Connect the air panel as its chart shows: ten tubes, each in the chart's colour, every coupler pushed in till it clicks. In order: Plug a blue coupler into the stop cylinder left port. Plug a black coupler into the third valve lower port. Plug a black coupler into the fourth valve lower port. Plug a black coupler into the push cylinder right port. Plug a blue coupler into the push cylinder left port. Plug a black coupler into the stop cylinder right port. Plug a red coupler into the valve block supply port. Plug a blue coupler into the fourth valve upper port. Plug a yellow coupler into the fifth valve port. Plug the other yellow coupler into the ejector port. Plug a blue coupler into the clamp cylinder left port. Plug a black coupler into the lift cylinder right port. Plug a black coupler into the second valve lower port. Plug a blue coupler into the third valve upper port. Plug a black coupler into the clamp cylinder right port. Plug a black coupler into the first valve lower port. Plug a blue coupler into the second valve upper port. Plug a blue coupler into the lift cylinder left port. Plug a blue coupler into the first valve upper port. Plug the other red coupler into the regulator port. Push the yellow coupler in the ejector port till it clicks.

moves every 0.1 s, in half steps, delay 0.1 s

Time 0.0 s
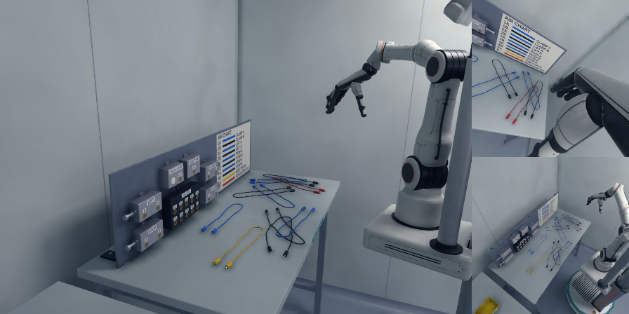C515 R624552655500600500425500566136t521485675i530648677m506649678r482650673l460647646e661501535

hold
Ri499500500m500497500
Ri497500500m500473498r500485502l500497502
Ri494500500m501438479r501441491l502469509
Ri493500499m502424446r502417458l509424494
Rm503447440r503432425l510415454
Rm502479459r502470436l506448436
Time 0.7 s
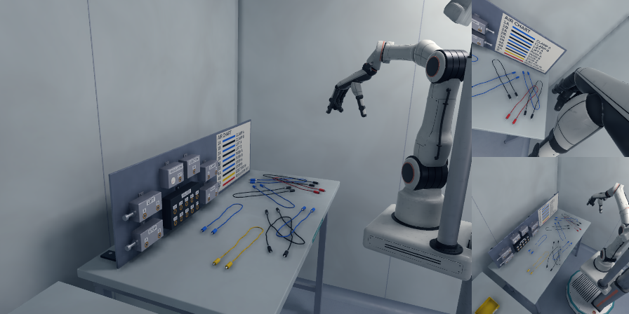C515 R624552655500600500425500566103t521484675i523645677m507572638r484571645l467585649e661501535

Rl501487452
R500500500m500499491r501500492l500501482
Ri500501500m500500493r501501497l501502492
R492506497498498500500t500506501i500496500
R481514491496494499500t500511501i500490500r500500499
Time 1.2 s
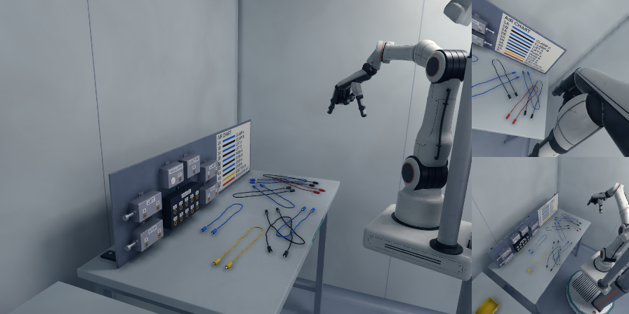C515 R624552655500600500425500566097t521485675i522643678m509562606r486557594l470555586e661501535

R469526482492490501500t500514501i500488500
R455534476490488500500t500513500i500489500
R442546470488484500500t500512500i500488500
R431554464486480502500t500513500i500488500
R424562460483478503500t500513500i500489500
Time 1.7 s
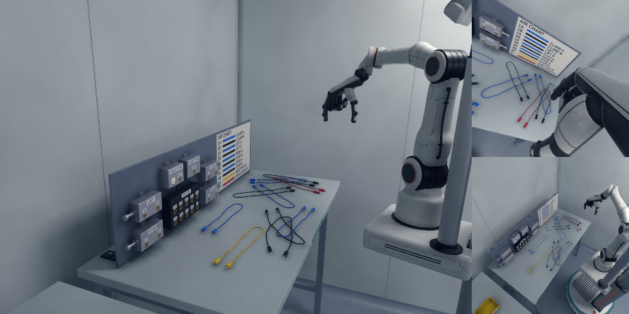C515 R612562648502600491417506556066t522505677i522623678m509562605r486557594l470556585e661500539

R418566457481476503500t500511500i500488494
R415568453481476503500t500509498i500488488
R413570450483476505500t500509492i501488480
R415566453485478507500t501510484i502490485
R415566453485478507500t500507487i502490492
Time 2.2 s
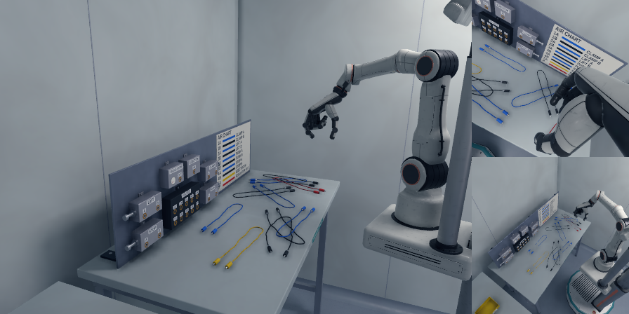C515 R589580635504597475407513534036t522524671i523602661m509562605r486557594l470556585e657501551

R417568451485480507500t500503491i501490498
R415570449486480508500t501507492i500494499
R417566449486482510500t502511494i500496500
R417568449486482510500t502510496
R417568449488484510500t501507499
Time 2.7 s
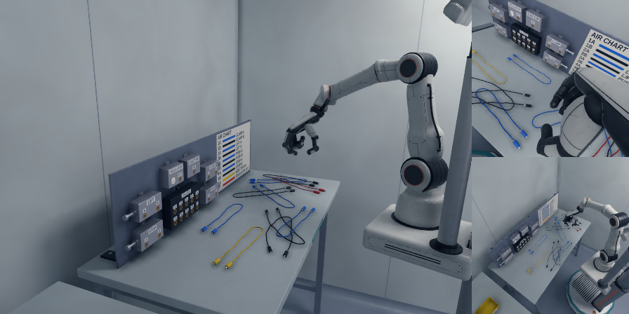C515 R565599620506592462401512512018t524537655i524592657m509562605r486557594l470556585e647504565

R415566449488484510500t500503500
R419564450490486510500
R425562453490488510500t500497500
R433554456492490511500t500500499i500496499m500500499r500500499l500500499
R443546464494492511500t500502500i500499500m500500501r499500500l500499500
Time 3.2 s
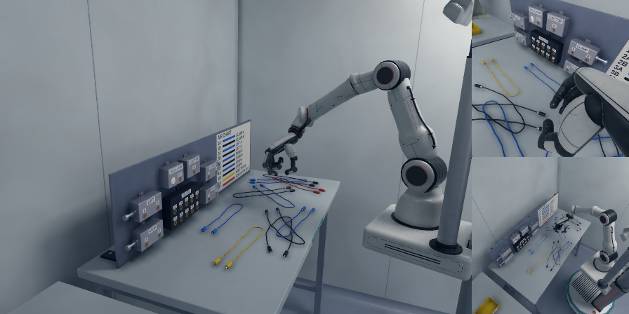C515 R543617606507588454400506495015t524540655i524591657m509562605r486557594l470556585e631511576

R456536472494496509500t500503499i500498499m500500501l500500499
R467526478495498507500t500502500i500501500r500500501l501500500
R480516486
R495506495499500504500
R502498500
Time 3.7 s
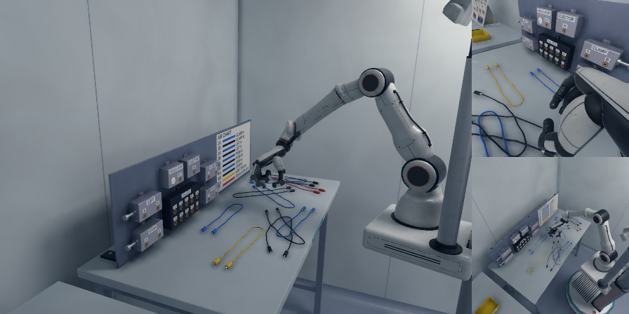C515 R533625599506586450400501491011t524543654i525590657m509562605r486557594l470556585e625516579

hold
hold
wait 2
R504496501
hold
hold
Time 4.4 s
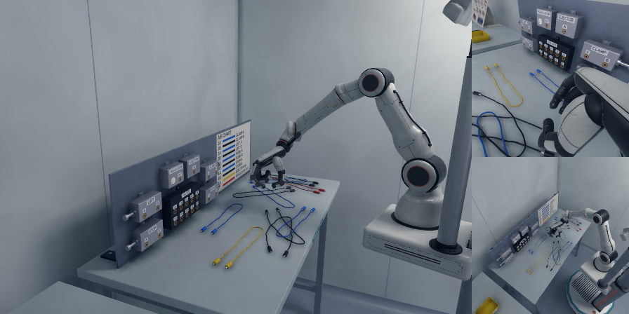C515 R533625600505586450400500491011t524543654i525590657m509562605r486557594l470556585e625515579

R500500498500502500500t500499500
R490502490500508500500
R477506480500514500500
R463510467500524498500
R453514457500534498500
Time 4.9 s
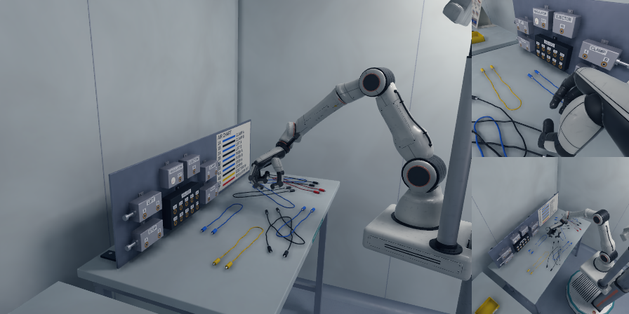C515 R529626597501586449400501499012t524542654i525590657m509562605r486557594l470556585e625514576

R440516449500542498500
R429520441501548496500
R426522434501552496500
R428522433503556496500
R441516443505548497500
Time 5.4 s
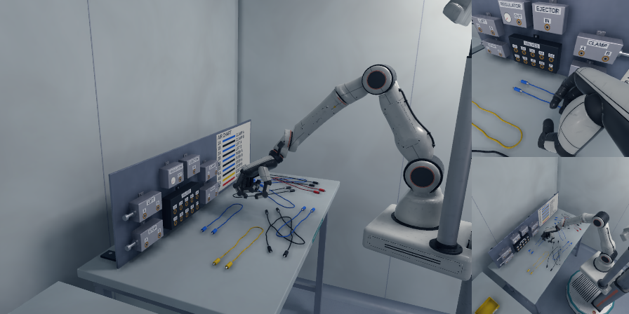C515 R510632581485586451409506540012t524542654i525590657m509562605r486557594l470556585e622512564

R453510453505540497500
R460510459504534499500
R457510456506534501500
R453512453506538503500
R457510458507534507500
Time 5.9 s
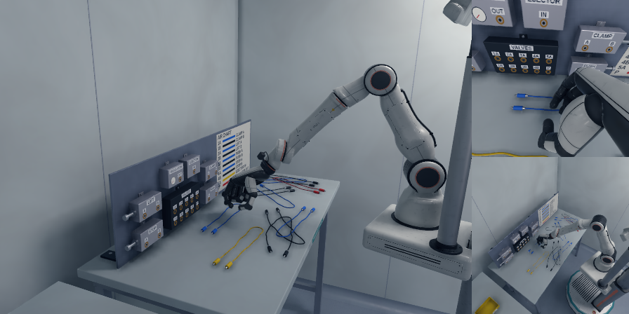C515 R496637569470587462429506570012t524542654i525590657m509562605r486557594l470556585e616513554

R466510464507528509500
R476512476505520509500
R490522486503512505500
R497518493
hold
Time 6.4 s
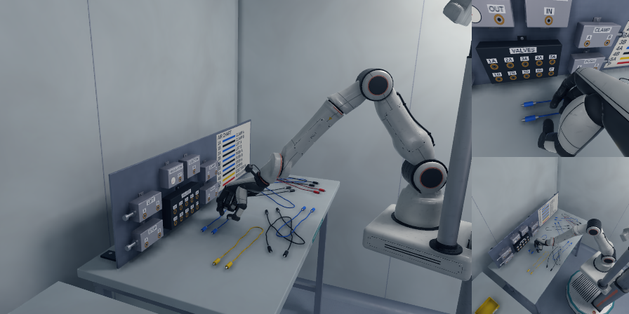C515 R488642563459587472444500583012t524542654i525590657m509562605r486557594l470556585e610516549

hold
hold
hold
R486502489
R471506479
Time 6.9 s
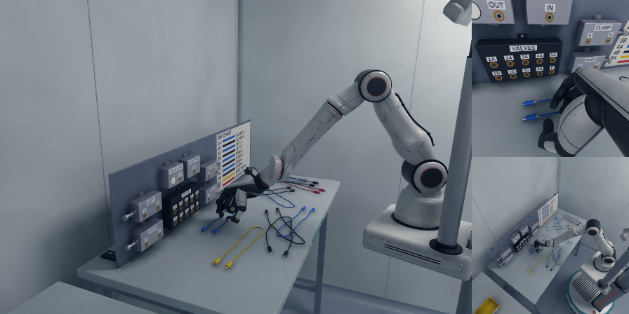C515 R487643562459587472444500583012t524542654i525590657m509562605r486557594l470556585e609517549

R466514474
R469518478
R478522484
R487524492
R496522497
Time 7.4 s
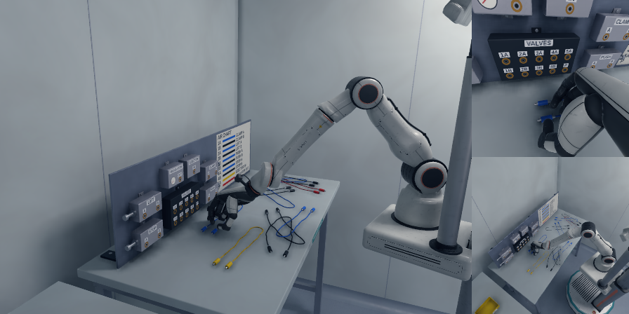C515 R479649557459587472444500583012t524542654i525590657m509562605r486557594l470556585e601523547

R500518500
R502516500
R502512500t500503500i500497500
R504506501t500505500i500495500
hold
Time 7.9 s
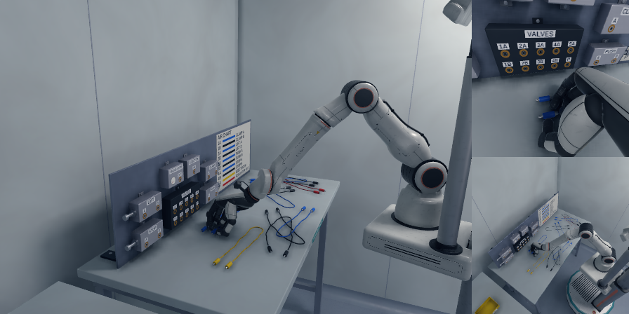C515 R479653557459587472444500583009t524545654i525588656m509562605r486557594l470556585e599525547

Rt500503500i500495500
Ri501495500
Rt500502500i501495500
Rt500503500i501495500
Rt499503500i500495500
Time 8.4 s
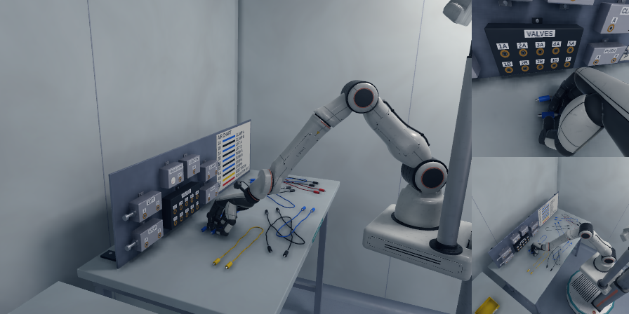C515 R479653557459587472444500583002t525548654i526581657m509562605r486557594l470556585e599525547

Rt500504500i500498500
Rt500502499i500498498m500500499r500500499l500500499
Rt500505498i501495497m500500496r500500496l500500497
Rt500507497i501492496m500499495l501500496
Rt500507497m500500495r500500496l501501496
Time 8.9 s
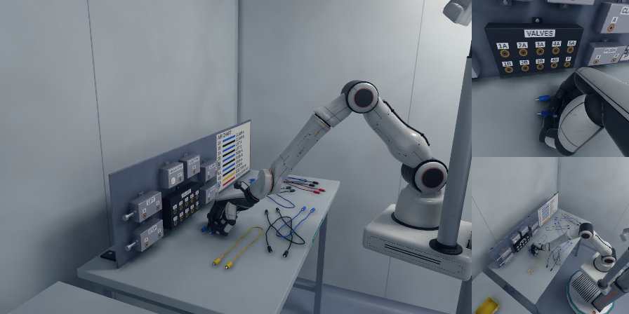C515 R479653557459587472444500583000t525550654i526578655m509562602r486557591l470556582e599525547

Rt500509497i501493497m500500495r500500496l501501496
Rm500500496r500500496
Ri501493497m500500496r500501496l500501497
Rt500509496m500500496r500501496l500501497
Rm500500496r500501496l500501497
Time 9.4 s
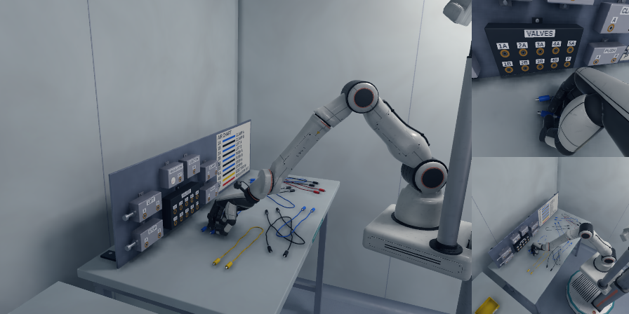C515 R479653557459587472444500583000t525551654i526578656m509562595r486557585l470558576e599525547

Rm500500496r499501496l500501497
hold
Rm500501497r499502498l500501498
R502498500t500511495i502491496m500502498
R502488500t501517492i503486493m500502499r500502499
R502474500498502502500t501518491i503485492r500502499
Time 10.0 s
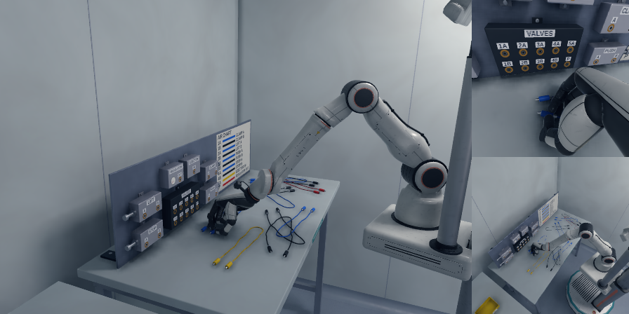C515 R479653557459587472444500583000t525551654i527578656m509563589r486559580l469559573e599524547

R502454498497506504500t501514493i502487494m500501499
R505440495497512504500t500509495i500491496r500502498l500501499
R506424491495520505500
R506412487493528505500t501511495i501490495r500501499
R509400485491532507500t501513493i502489494
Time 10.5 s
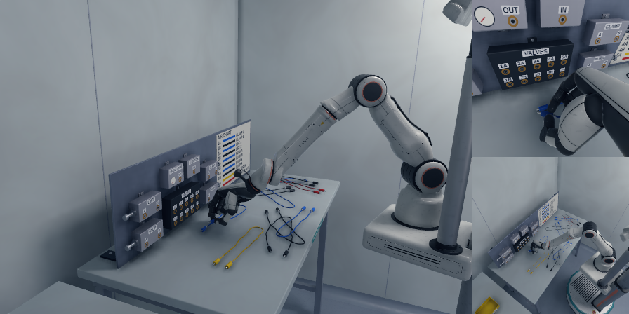C515 R479637556452584475455501589000t525551655i526578657m509564588r486562578l468560571e608517544

R509390481489536506500t501515492i502487493l501499501
R509384481486538508500t502517492i503485492r499500500
R505384481485536507500t502518491i504484491
R505386483485534507500
R503392482487532506500
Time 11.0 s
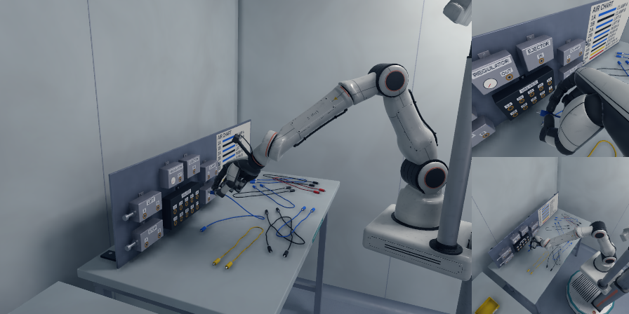C515 R480607552438577483488511599000t525552655i526578657m509564588r485561579l469559572e621510540

R503404484487526504500
R502416486489522502500
R504432490492516499500
R504450490492512497500
R503472494
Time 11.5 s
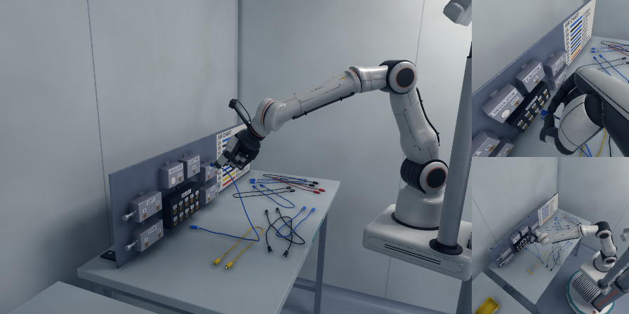C515 R480584548433574490509521597000t525552655i526578657m509564588r485561579l469559572e623509538

R500490498
hold
Rt501514493i503487493
Rt500509495i502491496m500500499r500501499l500501499
R504498503500500502500t500508495i501493496r500500499
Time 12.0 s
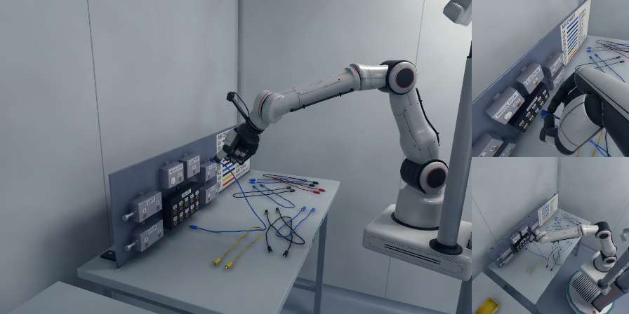C515 R480582548434574490511522597000t525552655i527578657m509564588r485561579l469559572e623509538

R505498505m500500501 B500501500
Rm500500501l501499501 B500502500
R505496505 B500503500
R507496507 B499504500
R508496510 B499505500
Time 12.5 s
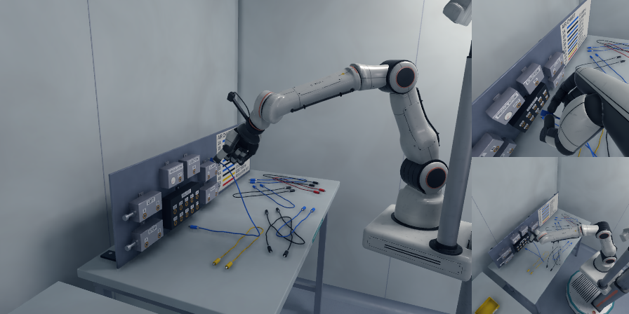C515 R480582548433574490511522597000t525551654i526578657m509564589r486561578l468559572e623508537

R510498510 B499506500
R512498512 B499507500
R512498514 B499508500
R513496517 B499509500
R513498517 B499510500
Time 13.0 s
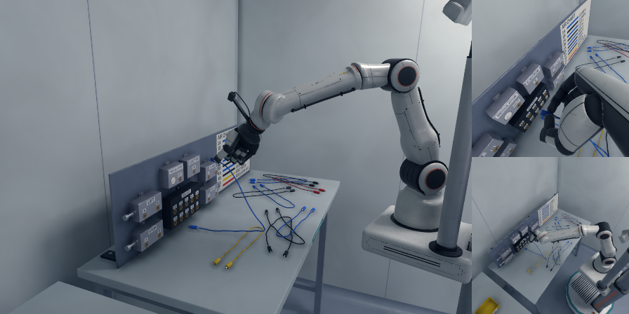C515 R480582548433574490510522597000t525551654i526578657m509564589r486561579l468559572e624507535

R515498519 B499511500
R517498519 B499512500
R517498519 B498512500
R518498523 B498513500
R518496523 B498513500
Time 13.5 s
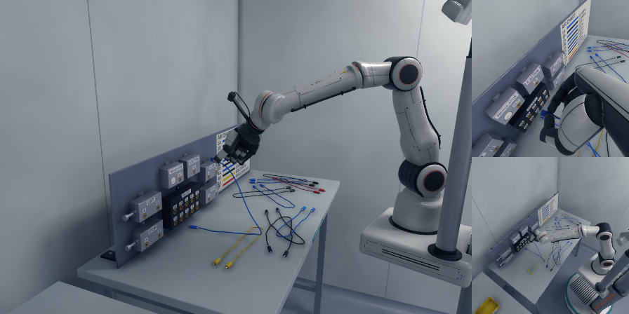C515 R480582548433574490510522597000t525551654i526578657m509564589r486561579l468559572e624506531

R520498524 B499514500
R520498526 B499515500
R520498526t500509495i501492496r500500501 B498515500
R522498528t500509496i501493497 B498516500
R522498526 B498516500
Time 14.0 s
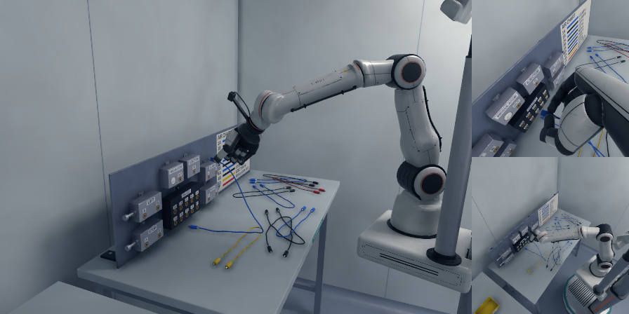C515 R480582548433574490510523597000t525551654i526578657m509564589r486561579l468559572e624504526

R520498528 B498517500
R522498528 B498517500
R523496528 B498517500
R523498528 B498516500
R523500528 B498517500
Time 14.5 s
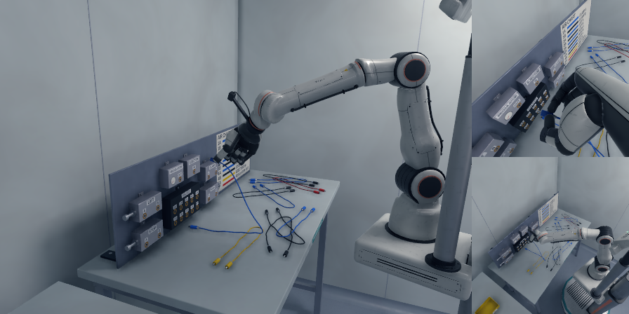C515 R480582548433574490510522597000t525551655i526578657m509564589r486561580l468559572e623503520

R522498528i502492496 B498517500
R522498528i501493497 B498517499
R522496528 B498517500
R522498528 B498516500
R522498528 B498516500
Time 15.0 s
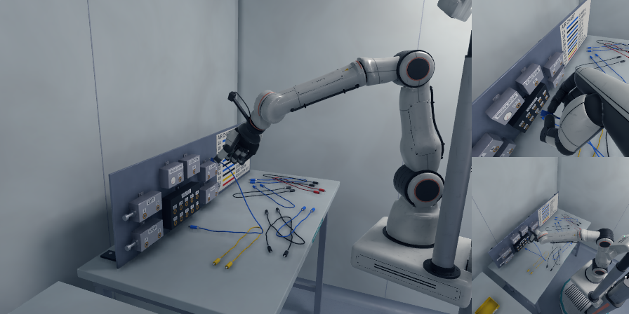C515 R480582548433574490510523597000t525552654i526578657m509564589r486561580l468559572e623502513

R522498528 B498515500
R520498524 B498515500
R520498524 B498515500
R518498523 B498515500
R518498523 B499513500
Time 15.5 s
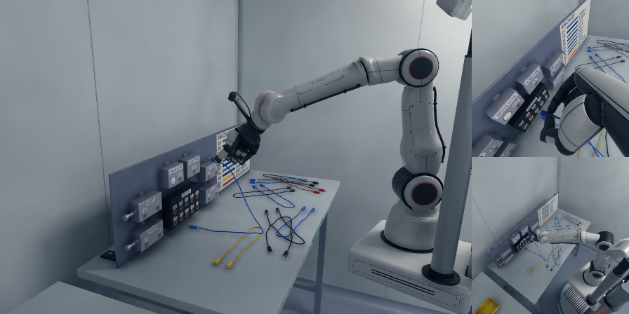C515 R480582548433574490510522597000t525552654i526578657m509564589r486561580l468559572e622501507

R518498523 B499513500
R517498521 B498512500
R515498519 B498511500
R515498519 B499511500
R513498517 B499510500
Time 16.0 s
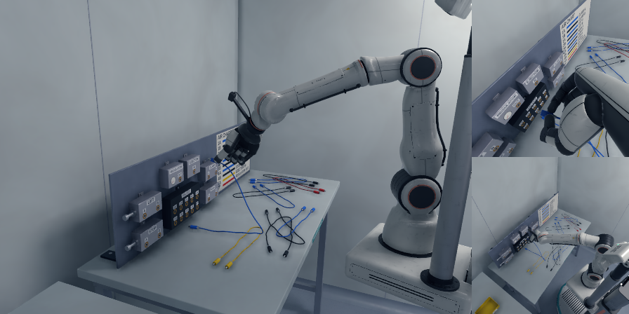C515 R480582548433574490510522597000t525552654i526578657m509564589r486561580l468559572e621501502

R512498514 B499509500
R512496514 B499508500
R510498512 B499507500
R510500510 B499506500
R510498510 B500505500
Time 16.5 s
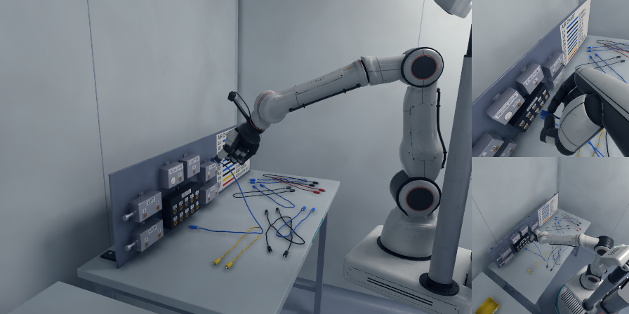C515 R480582548433574490510522597000t525552654i526578657m509564589r486561580l468559572e620501498

R507498507 B500504500
R505498505
R506498503 B500501500
R504498503
hold
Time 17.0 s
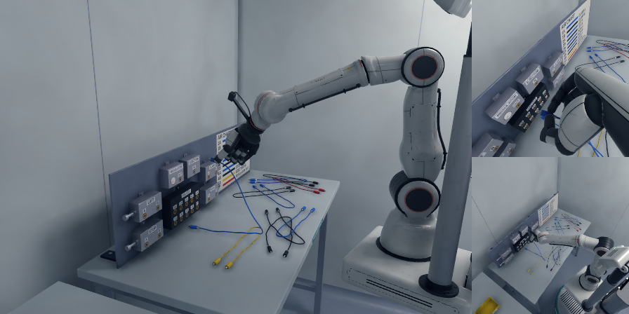C515 R480582548433574490511522597000t525552654i526578657m509564589r486561580l468559572e620501497

hold
hold
R502484498
R503468496502502502500
R503450494503502505500t501509495i501492496
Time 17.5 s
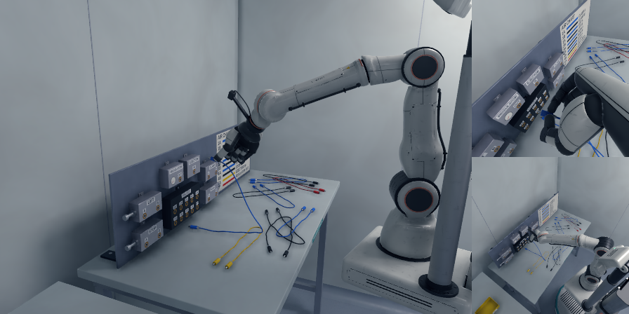C515 R480579548433573491511522597000t525552654i526578657m509564589r486561580l468559572e621500497

R503434492503504507500t501508496
R506414489503504507500
R507398485505504509500t501509495
R507384485505504509500t502511494i502490495
R507378485505504509500t501513493i502489494
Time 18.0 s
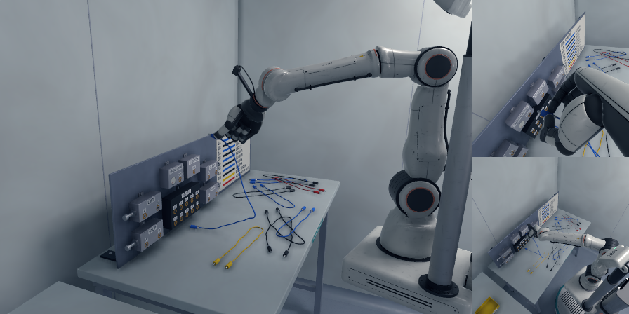C515 R481554545427568497514519597000t525552654i526578657m509564589r486561580l468559572e628500495

R505376485506504511500t502515492i503487493
R505376485506504511500t502516492i503486492
R505376485506502511500t502518491i503484491
R506372487506502511500t502518490
R506372489508502512500
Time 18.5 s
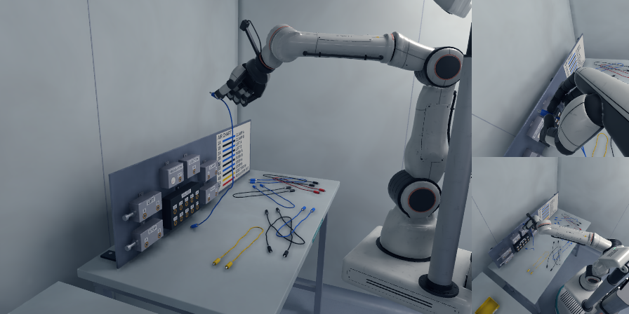C515 R482519541421561503516515598000t525552655i527578657m509564589r486561580l468559572e632500495

R504378489508502512500
R502380486508500512500
R505386483508500512500
R507408473507500509500
R509426461505498509500
